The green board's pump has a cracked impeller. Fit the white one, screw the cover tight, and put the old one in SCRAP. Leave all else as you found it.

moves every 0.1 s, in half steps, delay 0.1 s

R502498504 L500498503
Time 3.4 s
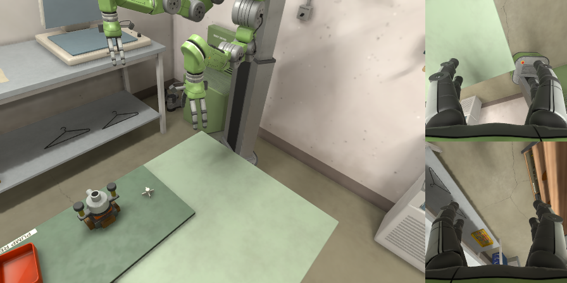C541 R402624528500600500538500407126t518426647i518574647m482574647r482426647e454578584 L492645455500600500462500593126t518574647i518426647m482426647r482574647e526610518

B501499501
B502498505
B504496510
B506494516
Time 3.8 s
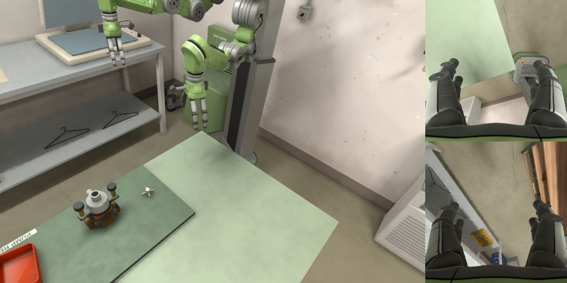C541 R403624527500600500539500408126t518426647i518574647m482574647r482426647e453578583 L493645454500600500461500592126t518574647i518426647m482426647r482574647e526610518

B508492521
B510490527
B512487532
B514485537
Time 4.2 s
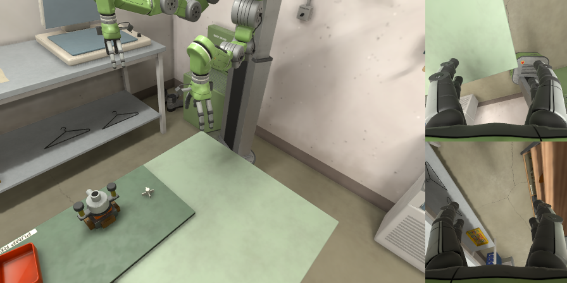C541 R403624519500600500546500411126t518426647i518574647m482574647r482426647e449578579 L499645453500600500454500589126t518574647i518426647m482426647r482574647e527610520

B516484541
B518483546
B520481551
B522479555
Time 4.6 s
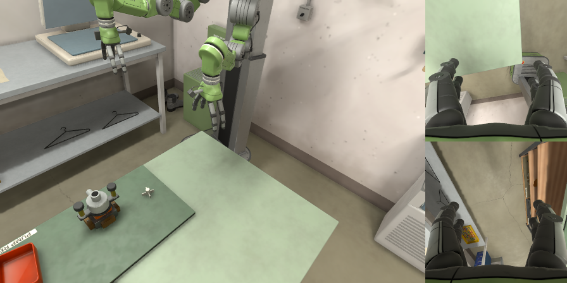C541 R406624505500600500557500418126t518426647i518574647m482574647r482426647e444578571 L509645452500600500443500582126t518574647i518426647m482426647r482574647e529610522

B523477559
B525476563
B527475567
B528474571
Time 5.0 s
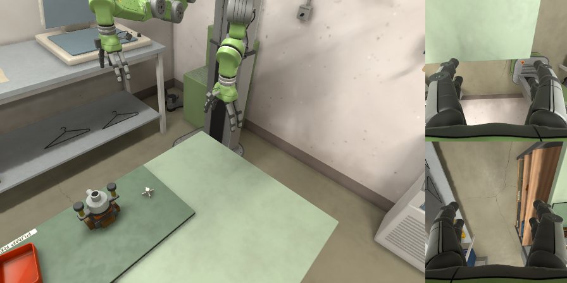C541 R413624487500600500571500429126t518426647i518574647m482574647r482426647e438578558 L524645453500600500429500571126t518574647i518426647m482426647r482574647e531610525

B529473574
B531472577
B532470580
B533469582
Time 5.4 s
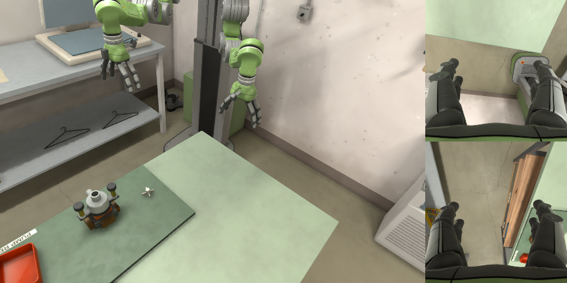C541 R426624466500600500585500447126t518426647i518574647m482574647r482426647e434578541 L541645458500600500415500553126t518574647i518426647m482426647r482574647e532610530

B534469584
B535469586
B535468588
B535467589
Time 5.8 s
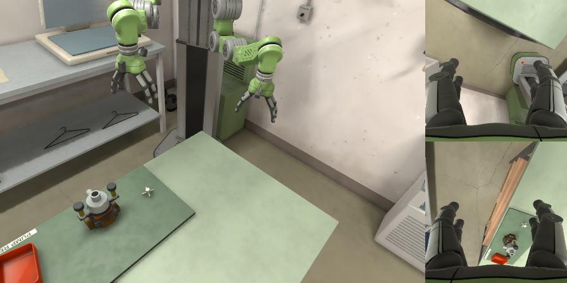C541 R445624447500600500595500469126t518426647i518574647m482574647r482426647e435578522 L558645468500600500405500531126t518574647i518426647m482426647r482574647e532610535

B536467590
B537467590
B537467590
L499498502 B536467590
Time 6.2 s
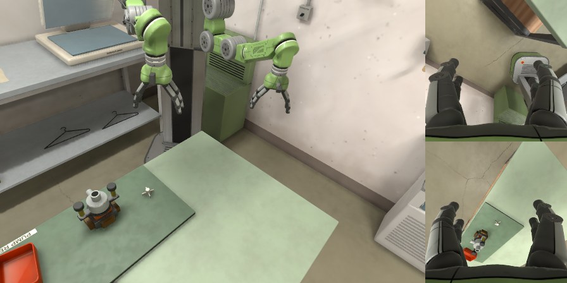C541 R469624433500600500600500495126t518426647i518574647m482574647r482426647e440578502 L574645482500600500400500505126t518574647i518426647m482426647r482574647e531610540

B536467590
B536467590
B536468589
B535468587
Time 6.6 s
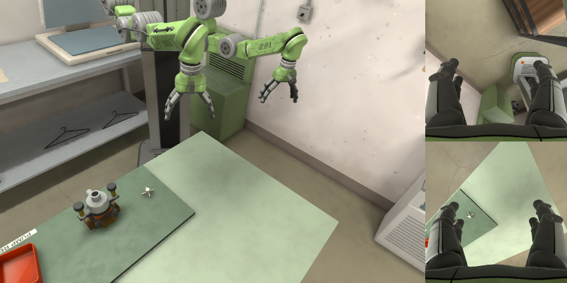C541 R497624425500600500598500521126t518426647i518574647m482574647r482426647e451578485 L585645501500600500402500479126t518574647i518426647m482426647r482574647e528610545

B534469585
B533469583
B533470581
B532471579
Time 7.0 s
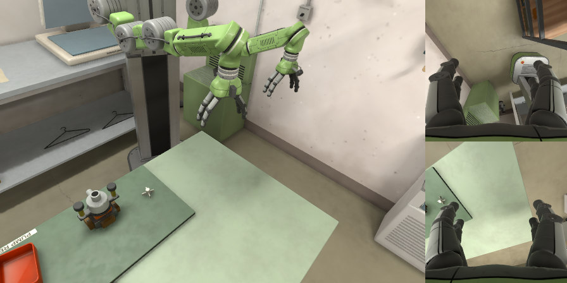C541 R523624425500600500590500544126t518426647i518574647m482574647r482426647e464578472 L590645519500600500410500456126t518574647i518426647m482426647r482574647e525610549

B530472576
B529473573
B528474569
B526476565
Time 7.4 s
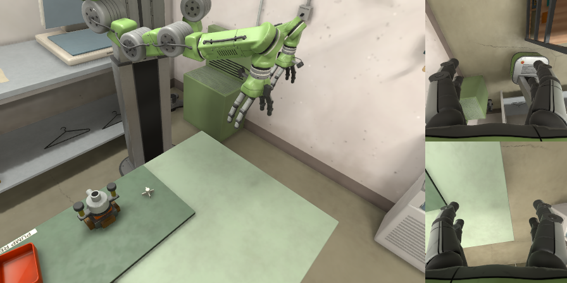C541 R546624430500600500578500562126t518426647i518574647m482574647r482426647e478578464 L592645536500600500422500438126t518574647i518426647m482426647r482574647e521610552

B524477562
B522478558
B521479554
B519481549
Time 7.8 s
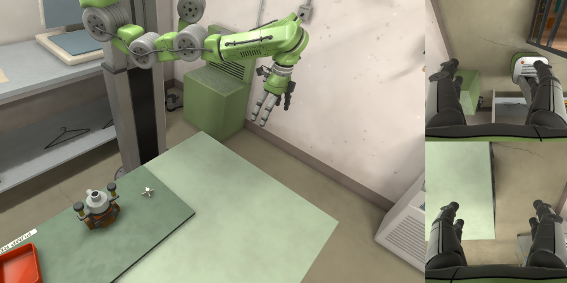C541 R563624438500600500567500574126t518426647i518574647m482574647r482426647e490578459 L590645550500600500433500425126t518574647i518426647m482426647r482574647e518610553

B517483544
B515485539
B514487535
B512489530
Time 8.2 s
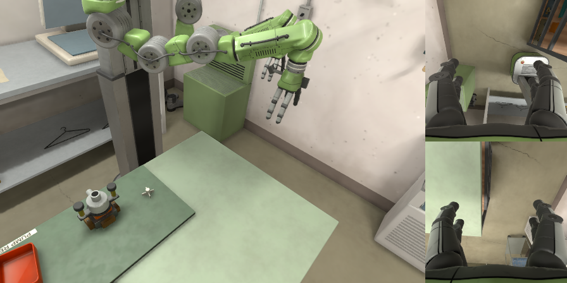C541 R574624444500600500557500582126t518426647i518574647m482574647r482426647e499578457 L587645559500600500443500418126t518574647i518426647m482426647r482574647e515610554

B509491524
B507492519
B505494514
B503496509
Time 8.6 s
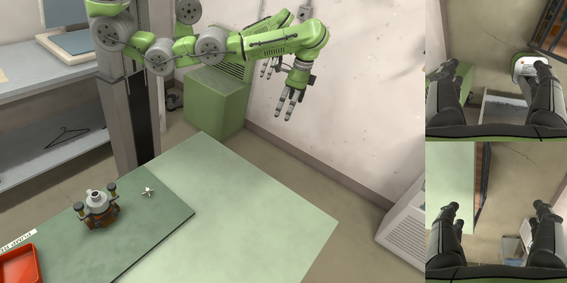C541 R579624448500600500552500585126t518426647i518574647m482574647r482426647e504578456 L586645564500600500448500415126t518574647i518426647m482426647r482574647e514610554

hold
hold
hold
R496494499 L497494500
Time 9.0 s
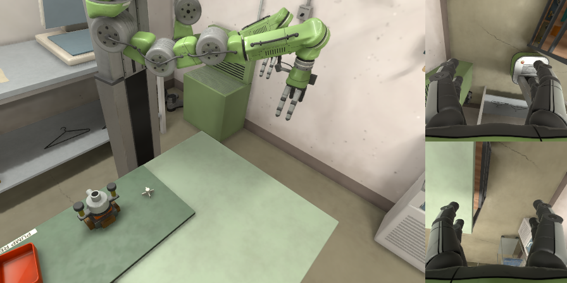C541 R579624449500600500552500585126t518426647i518574647m482574647r482426647e504578456 L585645564500600500448500415126t518574647i518426647m482426647r482574647e514610554

R496484499e503484500 L497482498e503486500
R495468497e503470500 L497468498e503470500
R496454499e503456500 L496454499e503458500
R494444498e503448500 L496444499e504448501
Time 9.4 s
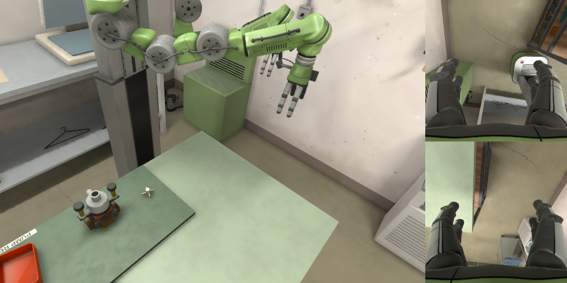C541 R580618448500600500552500585126t518426647i518574647m482574647r482426647e504572456 L585639564500600500448500415126t518574647i518426647m482426647r482574647e514604554

R494444501e503446500 L496444499e504448501
R496448499e503450500 L497450500e504452501
R496456499e503456500 L497456500e504458501
R496458499e503458500 L498456499e504460501
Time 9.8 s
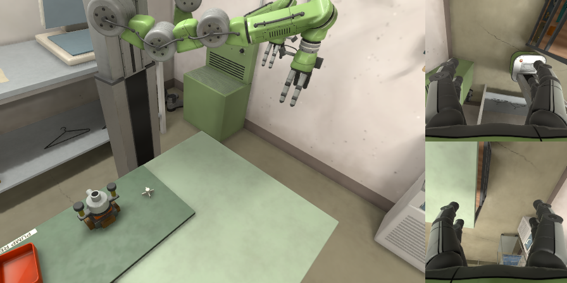C541 R579607449500600500552500585126t518426647i518574647m482574647r482426647e504562456 L585629564500600500448500415126t518574647i518426647m482426647r482574647e514593554

R496458499e503458500 L497456498e503458500
R496456499e503456500 L497454498e503458500
R494456501e503456500 L496456499e503460500
R494458501e503458500 L496458499e504460501
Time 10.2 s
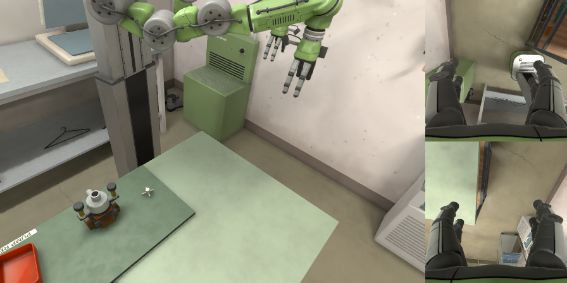C541 R579599449500600500552500585126t518426647i518574647m482574647r482426647e504553456 L585620564500600500448500415126t518574647i518426647m482426647r482574647e514585554

R496464499e503464500 L496464499e502464501
R496476499e501474498 L497476500e502476501
Re503490500 Le504492501
Re501498498 Le503500500
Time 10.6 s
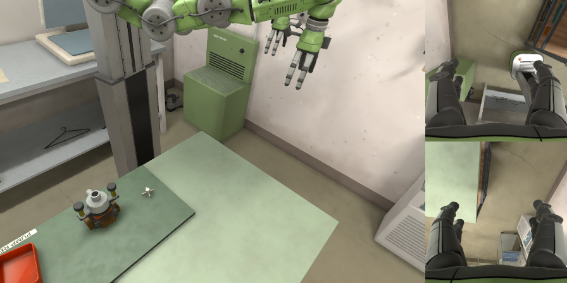C541 R579594449500600500552500585126t518426647i518574647m482574647r482426647e504548456 L585615564500600500448500415126t518574647i518426647m482426647r482574647e514579554

hold
hold
R494498498e501498498 Le503500500
Re503500500 Le504498501
hold
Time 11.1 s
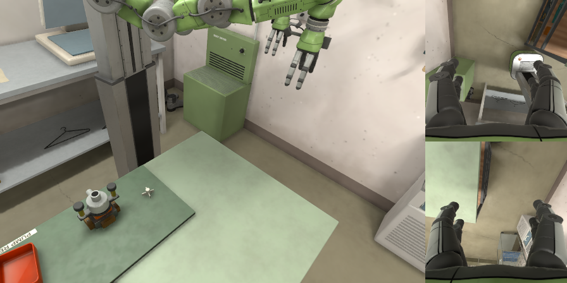C541 R579594449500600500552500585126t518426647i518574647m482574647r482426647e504548456 L585615564500600500448500415126t518574647i518426647m482426647r482574647e514579554

R492500497t500505500i500495500m500495500r500505500
R486504495500502500500t500510500i500490500m500490500r500510500
R475510487500506500500t500511500i500489500m500489500r500511500
R459518478500510500500t500510500i500489500m500489500r500511500
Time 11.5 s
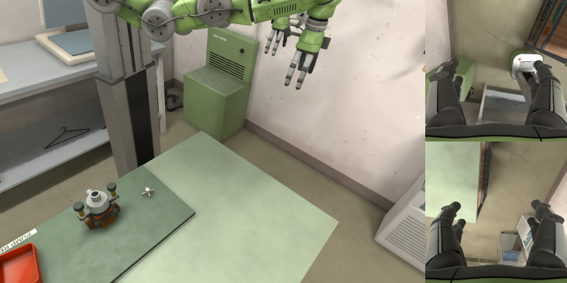C541 R578595448500600500553500585116t518434647i518566647m482566647r482434647e502550456 L586615564500600500448500415126t518574647i518426647m482426647r482574647e514579554

R443526467500514500500t500507500i500489500m500489500r500511500
R425536454500522500500t500505500i500489500m500489500r500511500
R413540446500530500500t500505500i500489500m500489500r500511500
R406540443499538502500t500506500i500489500m500489500r500511500
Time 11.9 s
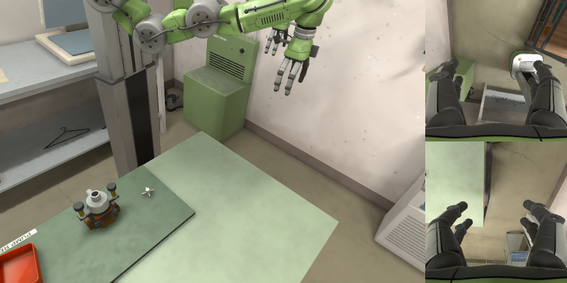C541 R566601440501600500563499578094t518443647i518553647m482553647r482448647e490562452 L586615564500600500448500415126t518574647i518426647m482426647r482574647e514579554

R404538442500544503500t500507500i500489500m500489500r500511500
R404538442500550503500t500508500i500489500m500489500r500511500
R401538442500554503500t500509500i500489500m500489500r500511500
R400536441500558503500t500509500i500488500m500488500r500512500e426534487
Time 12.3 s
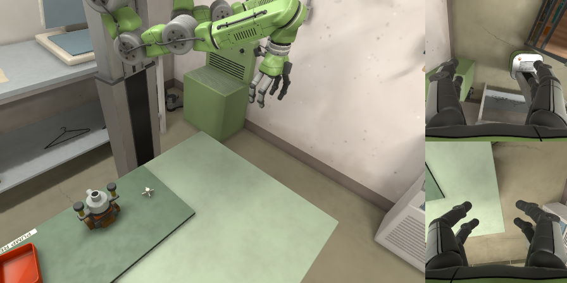C541 R547609429501600500585499553071t518452647i518539647m482539647r482461647e474573449 L585615564500600500448500415126t518574647i518426647m482426647r482574647e514579554

R398534440500562503500t500509500i500488500m500488500r500512500
R397532442499564502500t500510500i500494500m500494500r500506500
R396532443499566502500t500512499i500496499m500496499r500504499
R396530443500570503500t500505499i500497499m500497499r500503499
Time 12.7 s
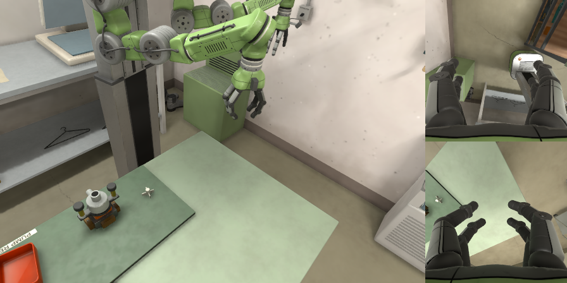C541 R527616417501600500599499512048t518465647i518528647m482528647r482472647e458581448 L585615564500600500448500415126t518574647i518426647m482426647r482574647e514579554

R396530443500572503500t500507498i500486496m500486496r500514496
R397530444500572500500t500501500i500499500m500499500r500501500
R398528447500572500500t500504501
R395528448500574503500t500505499i500497499m500497499r500503499
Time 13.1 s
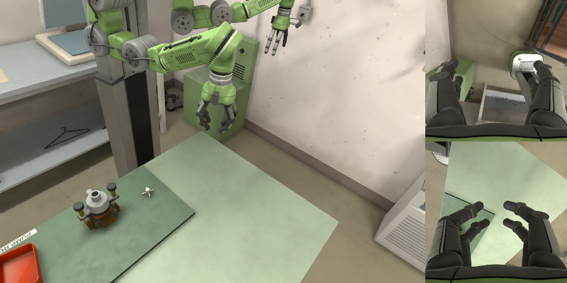C541 R506622405501600500593499463035t518471646i518522645m482522645r482478645e446588449 L585615564500600500448500415126t518574647i518426647m482426647r482574647e514579554

R395524450500574503500t500514496i500480493m500480493r500520493
R396524453500574503500t500500501i500503501m500503501r500497501
R397524454499572502500t500496502
R400524454499570502500
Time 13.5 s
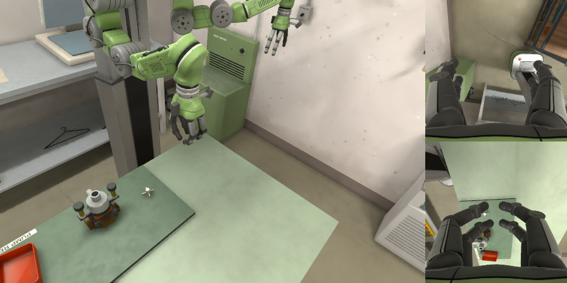C541 R485627395501600500561500421023t518478646i518517644m482517644r482483644e437593450 L585615564500600500448500415126t518574647i518426647m482426647r482574647e514579554

R403522453499566502500
R403522453500564503500
R403522453499562502500
R406520453499560502500e485512490
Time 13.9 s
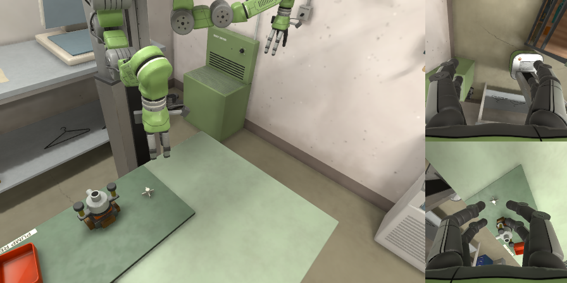C541 R465631386500600500518500402036t518474647i518526647m482526647r482474647e432598450 L585615564500600500448500415126t518574647i518426647m482426647r482574647e514579554

R406518453499556502500e485504487
R407518451500550500500e486502482
R409520453499546502500e485506477
R409518453499540502500
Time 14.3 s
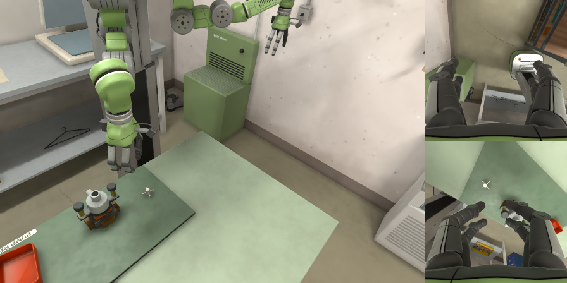C541 R445636376501600501479501402036t518474647i518526647m482526647r482474647e429598446 L585615564500600500448500415126t518574647i518426647m482426647r482574647e514579554

R411518452499534502500
R417516454499528502500
R427514458499520502500
R438512463497512500500
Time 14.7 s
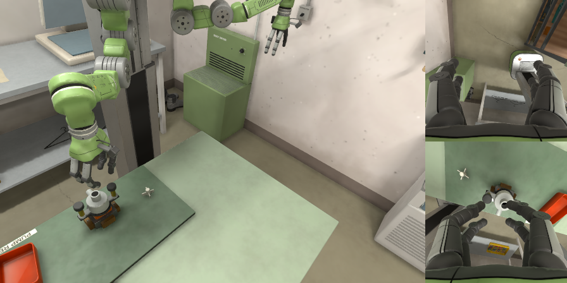C541 R428640366500600501456501410036t518474647i518526647m482526647r482474647e426600438 L585615564500600500448500415126t518574647i518426647m482426647r482574647e514579554

R449510471
R461508479499502502500
R472504485
R478502489
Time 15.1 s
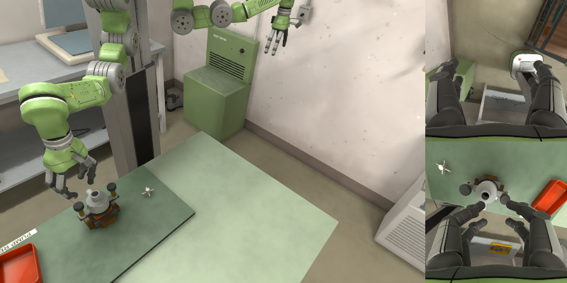C541 R418642360500600500453500412036t518474647i518526647m482526647r482474647e423601433 L585615564500600500448500415126t518574647i518426647m482426647r482574647e514579554

R485502494
R490502497
R492500497
hold
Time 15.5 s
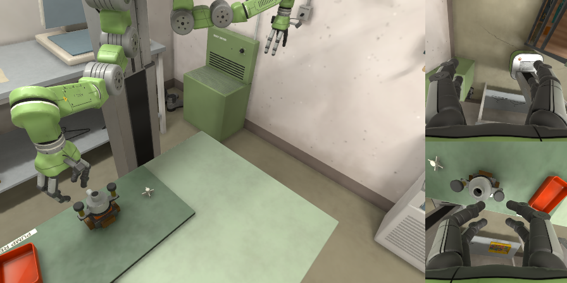C541 R415642359500600500453500412036t518474647i518526647m482526647r482474647e423601432 L585615564500600500448500415126t518574647i518426647m482426647r482574647e514579554

R496500499
hold
hold
hold
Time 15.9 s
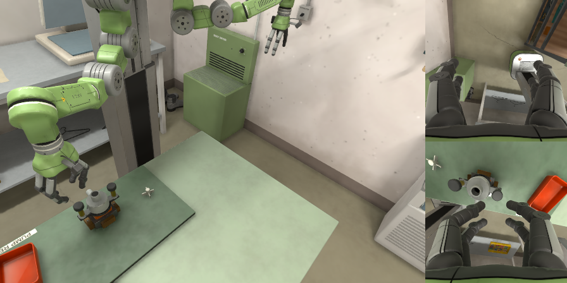C541 R415642358500600500453500412036t518474647i518526647m482526647r482474647e423601432 L585615564500600500448500415126t518574647i518426647m482426647r482574647e514579554

R500508503500516500500
R500518503500534497500
R503526502500554497500
R505528503500566500500
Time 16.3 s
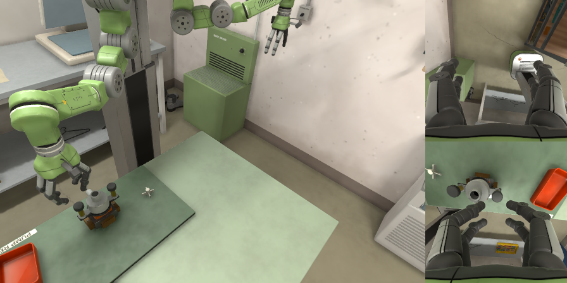C541 R415646358501600500434500424036t518474647i518526647m482526647r482474647e422605432 L585615564500600500448500415126t518574647i518426647m482426647r482574647e514579554

R507528505500562500500
R505528503500548500500
R502528501500526500500
R499528502
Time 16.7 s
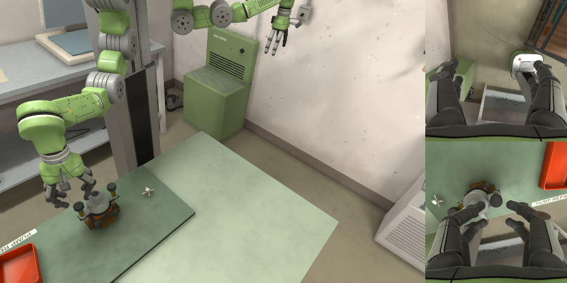C541 R417652359500600500413501451036t518474647i518526647m482526647r482474647e423611432 L585615564500600500448500415126t518574647i518426647m482426647r482574647e514579554

R499522502
R498516503
R499508502
R499506502
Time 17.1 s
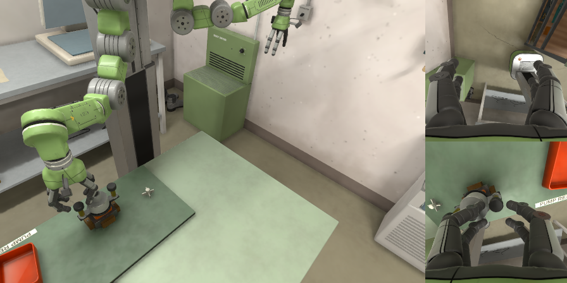C541 R417656359500600500413501451036t518474647i518526647m482526647r482474647e423615432 L585615564500600500448500415126t518574647i518426647m482426647r482574647e514579554

hold
hold
hold
R496498502500498500500t500506500i500494500m500494500r500506500
R496500502499496502500t500511500i500489500m500489500r500511500
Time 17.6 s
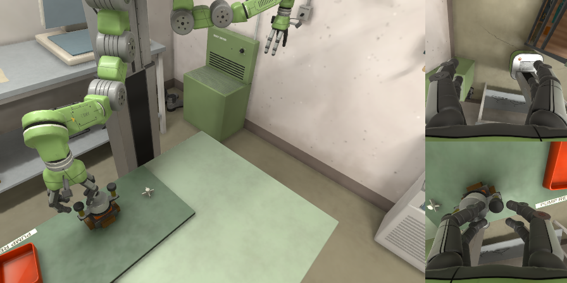C541 R417656359500600500413500451036t518474647i518526647m482526647r482474647e423616432 L585615564500600500448500415126t518574647i518426647m482426647r482574647e514579554

R497500500499494502500t500512500i500488500m500488500r500512500
R497500500500494500500t500503499i500496499m500496499r500504499
R497498500500494500500t500513494i500481491m500483492r500517492
R497500500500492500500t500524487i500466480m500470482r500530482
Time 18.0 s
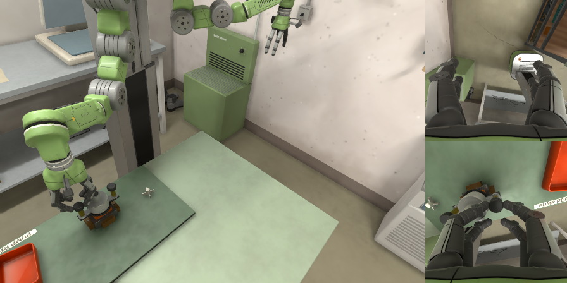C541 R416656359500600500415500448023t518481647i518519647m482515646r482485646e423616432 L585615564500600500448500415126t518574647i518426647m482426647r482574647e514579554

R496498499500484500500t500529483i500460474m500466477r500534477
R494498498500474500500t500528484i500461475m500475483r500525483
R492496497500456500500t500531484i500458475m500473483r500527483
R492496494498438499500
